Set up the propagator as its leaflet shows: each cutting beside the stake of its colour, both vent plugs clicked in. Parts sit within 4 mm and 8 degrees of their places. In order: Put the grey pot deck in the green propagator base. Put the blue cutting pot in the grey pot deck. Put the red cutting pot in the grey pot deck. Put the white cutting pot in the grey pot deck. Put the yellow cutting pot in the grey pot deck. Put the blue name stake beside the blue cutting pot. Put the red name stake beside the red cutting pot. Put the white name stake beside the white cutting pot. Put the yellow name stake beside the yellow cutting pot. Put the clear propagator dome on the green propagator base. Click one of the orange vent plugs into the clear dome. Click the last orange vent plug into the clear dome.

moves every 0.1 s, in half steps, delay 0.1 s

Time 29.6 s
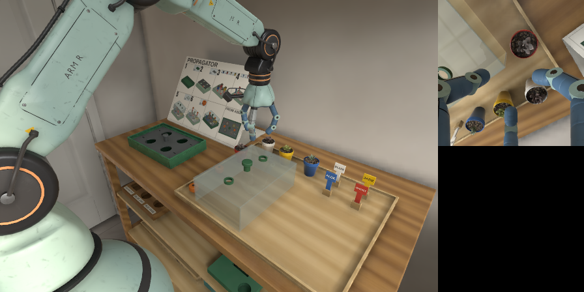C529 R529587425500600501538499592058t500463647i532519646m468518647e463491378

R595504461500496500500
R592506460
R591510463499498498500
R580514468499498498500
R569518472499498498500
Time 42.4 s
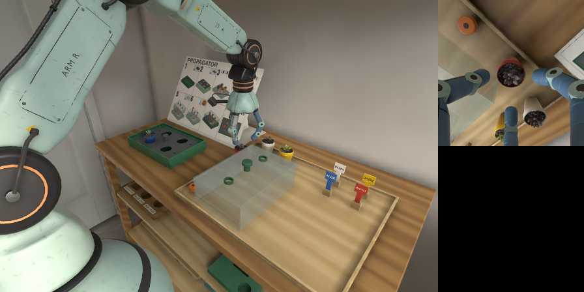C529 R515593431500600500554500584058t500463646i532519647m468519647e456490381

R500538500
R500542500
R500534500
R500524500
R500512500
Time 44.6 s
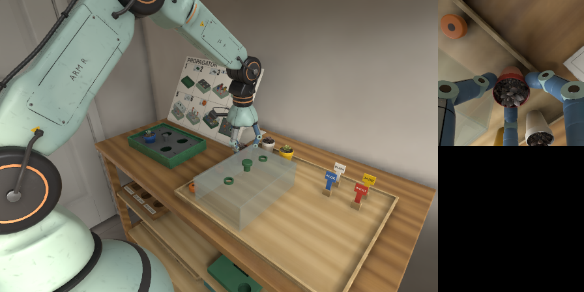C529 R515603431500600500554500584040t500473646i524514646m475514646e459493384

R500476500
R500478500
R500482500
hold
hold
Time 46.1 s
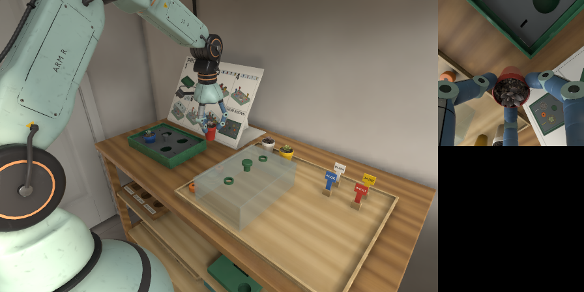C529 R484591450500600499548501588039t500473646i524514646m475514646e440488387

R415500554499492503500
R411502554501492502500
R413502553501492502500
R411504554499492503500
R416508552498492501500
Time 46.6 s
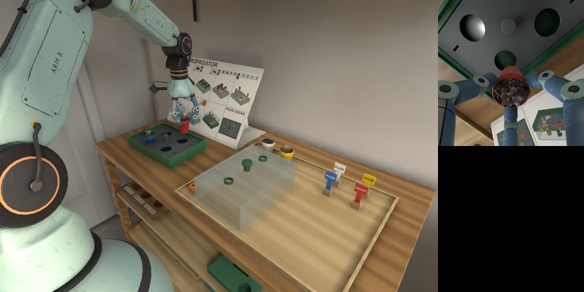C529 R460591465499600498541502591039t500473646i524514646m475514646e430492394

R427514546
R437518539501498502500
R457520526
R476520514
R489514505
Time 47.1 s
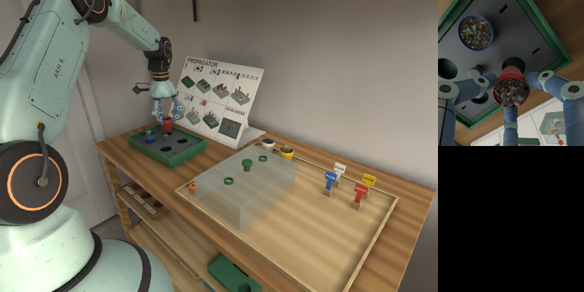C529 R445596474499600498539503592039t500473646i524514646m475514646e425498400

hold
R500500500
hold
hold
R500504500502500499500
R502510499
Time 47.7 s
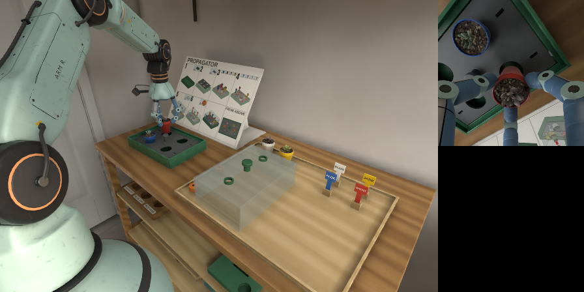C529 R445597475498600498539502592039t500473646i524514646m475514646e425498400

R500516500502500499500
R500520500
R499522498
R500524500
R500522500
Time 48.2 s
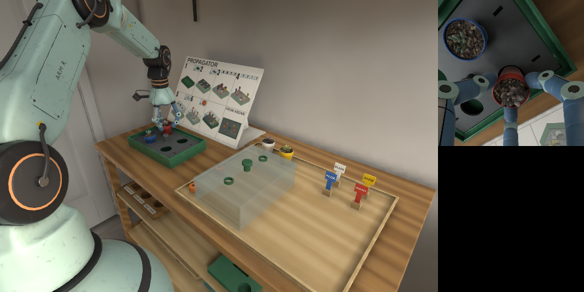C529 R445602475499600499539501592039t500473646i524514646m475514646e425499401

R500516500
R500508500
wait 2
Rt500505498i494497498m506496498
Rt500499500i499500500m501500500
Rt500498500i502501500m498501500
Rt500496500i503502500m496502500
Ri503502500
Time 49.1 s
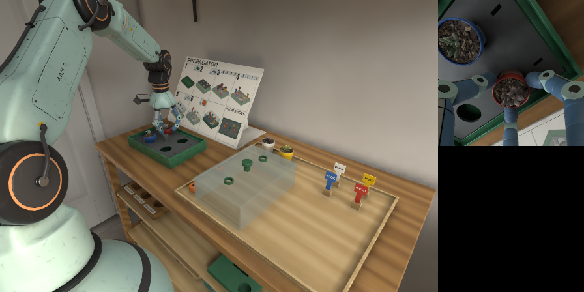C529 R445605475499600499539501592042t500471646i525515646m474514646e425501402

hold
Rt500498500i502501500m499501500
hold
hold
Rt500499500
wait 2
R500476500t500497500i503502500m497502500
R504450498
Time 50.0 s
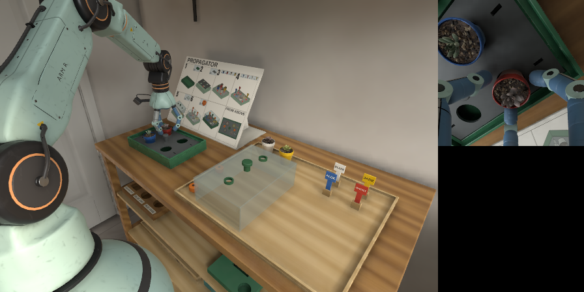C529 R445605475499600499539501592051t500466646i529517646m471516646e425500401

R527440491
R552442483500498500500
R577458474
R592478469500496500500
R597490466
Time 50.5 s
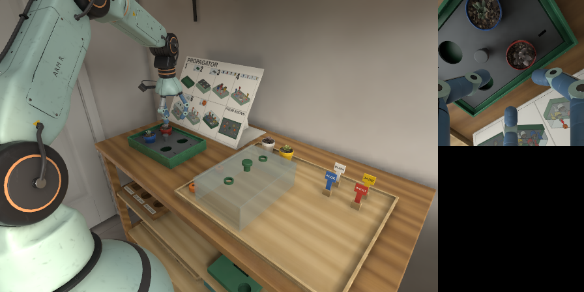C529 R456591471499600500538501593057t500463646i532518646m468518646e429494396

R597494466499496498500
R597498466499496498500
R597500466499496498500
R600500467499496498500
R598500468500496500500
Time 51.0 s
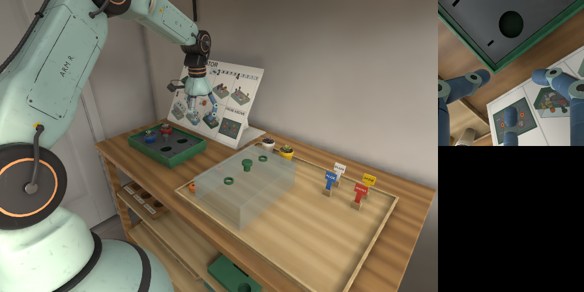C529 R483590461499600500534501594057t500463646i532519646m468518646e441494393

R597500466502496499500
R601502464501496497500
R599500465499496498500
R600502467500496500500
R596504469502496499500
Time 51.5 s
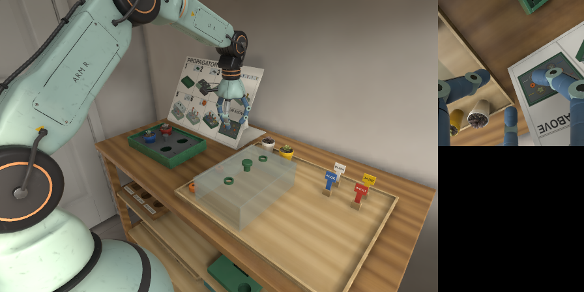C529 R510590452499600500530501595057t500463646i532519646m468518646e456498390

R595504467
R586506470499498498500
R572508474499498498500
R552510483
R533512490
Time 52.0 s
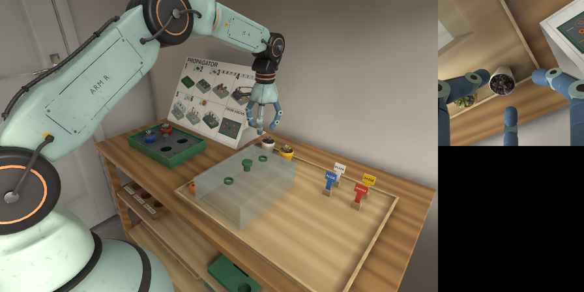C529 R535591443499600500528500596057t500463646i532519646m468518646e471508388

R516508496
hold
R500500500
hold
R500502500
R498514501
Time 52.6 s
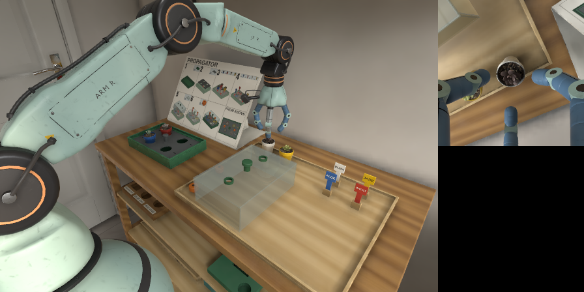C529 R539593441500600500528500596057t500463646i532519646m468518646e474511387

R497530499
R499538498
R500540500
R500534500
R500524500
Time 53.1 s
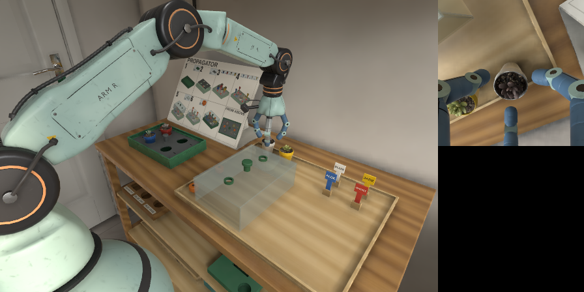C529 R539601441500600500528500596057t500463646i532519646m468518646e475513388

R500512500
hold
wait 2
Rt500504500i496497500m504498500
hold
Rt500504500
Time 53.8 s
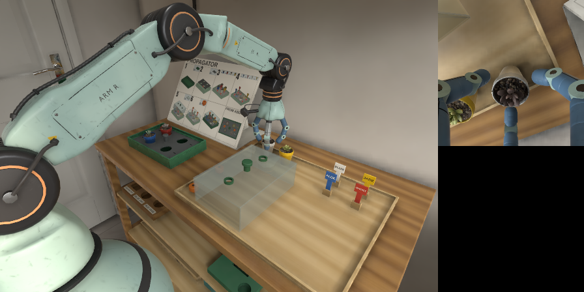C529 R539604441500600500528500596056t500464646i531518646m469518646e475514389

Rt500504500i496498500m504498500
Rt500504500i496498500m504498500
Rt500504500i496498500m504498500
Rt500504500i496498500m504498500
Rt500500501i499500500m500499500
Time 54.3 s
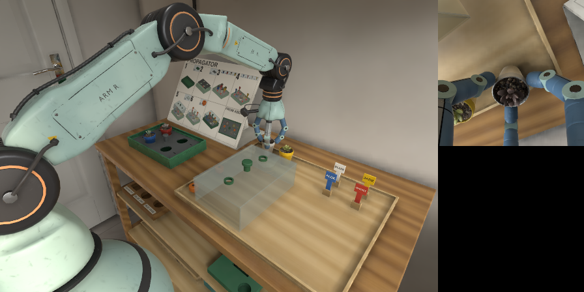C529 R539604441500600500528500596042t500471646i525514647m475515647e475514389

Rt500503499i495497498m505497498
Rt500507497i490494496m510494496
Rt500510496i488493495m513493495
hold
R500496500
R500490500m511493496
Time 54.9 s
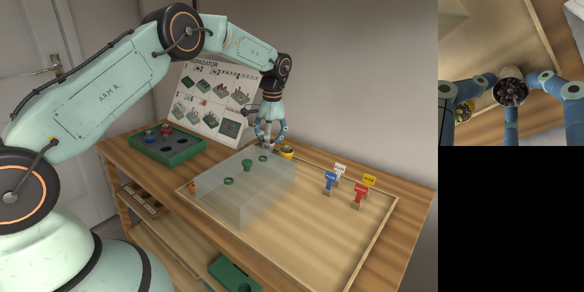C529 R539604441500600500528500596040t500472646i524514646m476514646e475514389

R500484500
R500478500
R500476500
R502480499
R500488500
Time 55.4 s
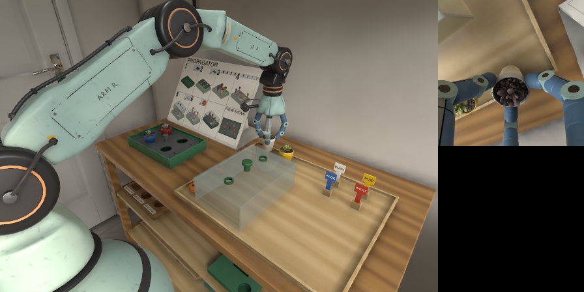C529 R539599441500600500528500596040t500472646i524514646m476514646e475512388

R500494500
hold
hold
hold
R485486501
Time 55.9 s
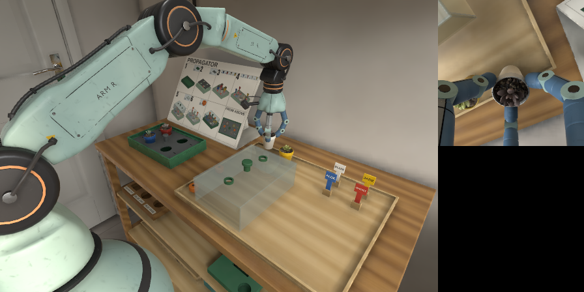C529 R539597441500600500528500596040t500472646i524514646m476514646e474512388

R465472502
R438470502500496500500
R418478502500494500500
R405486503500492500500
R403490504498488501500
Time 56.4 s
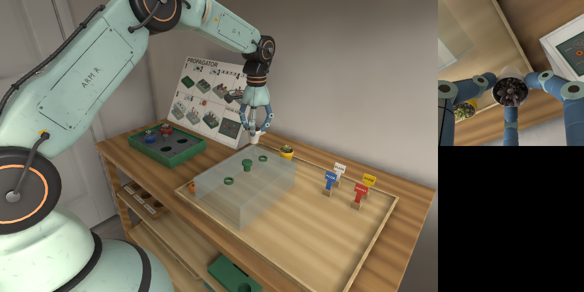C529 R521592442501600501524499597040t500472646i524514646m476514646e461498387

R399494504498486501500
R403498503498488501500
R403498503499486503500
R403498504499486503500
R403500504498486501500
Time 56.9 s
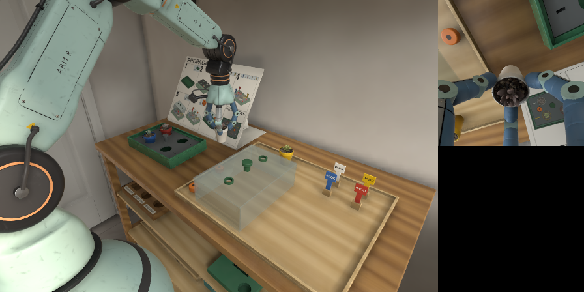C529 R494591443500600500511500599040t500472646i524514646m476514646e444487385

R401500503498486501500
R401500503501486502500
R403502503501486502500
R403506504498488501500
R408508504498490501500
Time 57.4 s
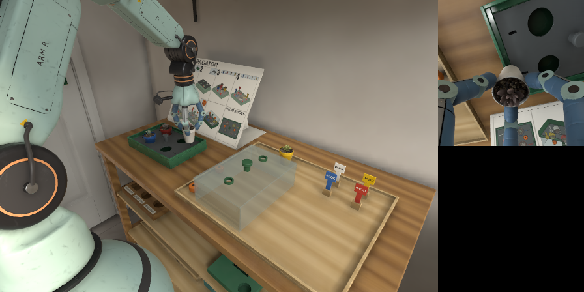C529 R466592445501600499498501600040t500472646i524514646m476514646e430481382

R419512503499492503500
R433516501499494503500
R453520501
R474520502
R489512501
